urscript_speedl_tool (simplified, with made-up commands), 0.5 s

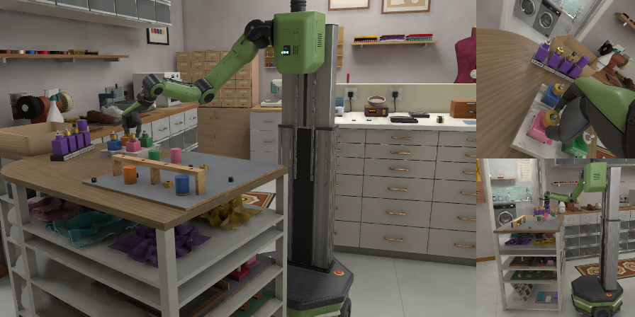R -428 280 1605, 0 100 0, -91 0 42, 15, tips 15 26 124, 15 68 125, 7 43 71, -10 40 64. Base. Camera 1260, 0 24 97, 100 2 0

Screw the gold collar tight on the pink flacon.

speedl(in_tool([0.000, 0.000, 0.000, 0.00, 0.00, 0.00]), a=5)
rq_move(233)
set_thumb([-0.039, 0.014, 0.000])
set_index([0.036, -0.013, 0.000])
set_middle([0.000, 0.000, 0.000])
set_ring([0.000, 0.000, 0.000])
set_base([0.000, 0.000, 0.000])
